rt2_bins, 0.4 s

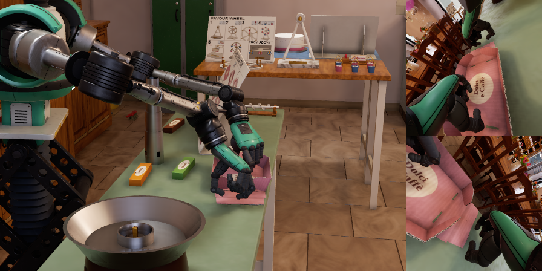R 507 -265 866, -21 -24 -95, 97 -20 -16, 16, tips 17 26 107, 17 69 108, 6 44 75, -10 40 66, -21 39 60. L 566 -48 862, 0 3 -100, -35 94 3, 27, tips 16 -18 106, 16 -76 108, 6 -44 74, -10 -40 66, -21 -39 60. Camera 351 -1726 1454, 6 96 -28, 100 -6 0

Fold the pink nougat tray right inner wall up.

0 127 127 114 114 127 78 214 128 128 128 128 128 128 128 128 128 128 128 128 128 128 128 128 128 112 121 130 103 182 128 128 128 128 128 128 128 128 128 128 128 128 128 128 128
